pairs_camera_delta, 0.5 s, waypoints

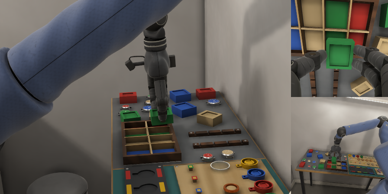R 44 35 1358, 9 93 36, -7 -36 93, 48, tips 0 -35 176, 15 35 178, -15 35 178. Base. Camera 550, -5 -95 -32

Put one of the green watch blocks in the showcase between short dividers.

position x=-7 y=+14 z=-4 rotation rx=-0.5 ry=+0.0 rz=+0.2 grip=-15 thumb thumb_x=+0 thumb_y=+12 thumb_z=-3 index index_x=+0 index_y=-9 index_z=-2 middle middle_x=+0 middle_y=-9 middle_z=-2 | base forward=+0 left=+0 turn_left=+0.0
